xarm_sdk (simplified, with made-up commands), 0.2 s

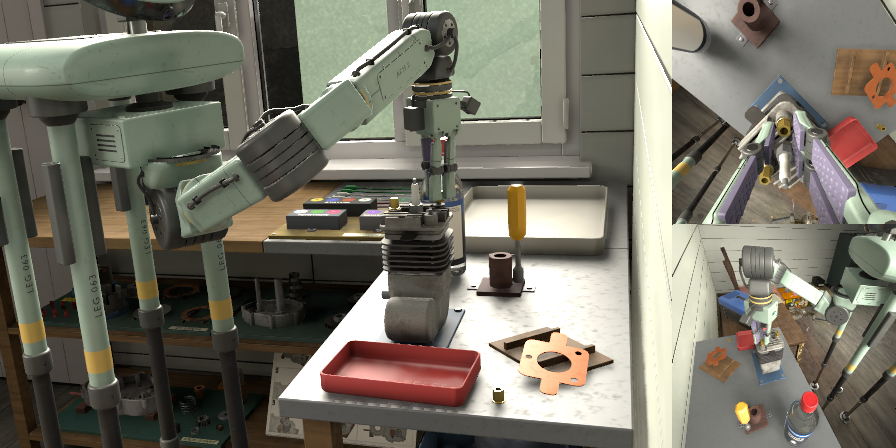R 558 255 236, 0 0 -100, 92 -39 0, 20. Base. Camera 1313 -813 536, -65 71 -26, 75 66 -8
arm.set_servo_cartesian([558.2, 255.4, 235.9, 179.9, 0.1, 66.9])
arm.set_gripper_position(139)
base.move(0.0, 0.0, 0.0)

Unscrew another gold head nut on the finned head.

arm.set_servo_cartesian([556.8, 255.7, 235.9, 179.9, 0.1, 39.9])
arm.set_gripper_position(202)
base.move(-0.1, 0.0, 0.0)
